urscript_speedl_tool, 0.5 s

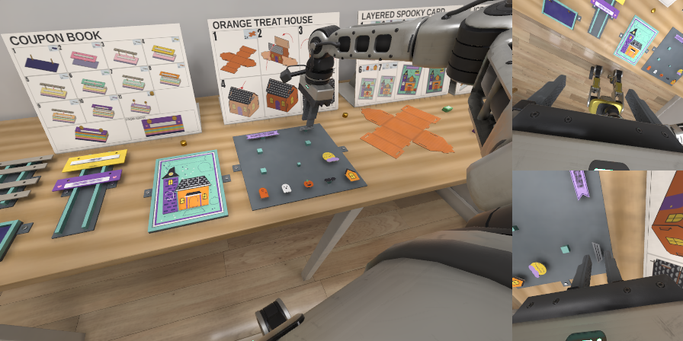R 160 361 535, 0 100 0, -24 0 97, 24. L -306 -47 127, 0 100 0, 89 0 46, 110. Base. Head -27 48. Camera 407, 0 75 67, 100 0 0

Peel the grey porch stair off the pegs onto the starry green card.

speedl(in_tool([-0.002, 0.000, 0.027, 0.00, 0.00, 0.00]), a=5) # right
rq_move(199) # right
speedl(in_tool([0.000, 0.000, 0.000, 0.00, 0.00, 0.00]), a=5) # left
rq_move(0) # left
set_base([0.000, 0.000, 0.000])
set_head([0.00, 0.00])
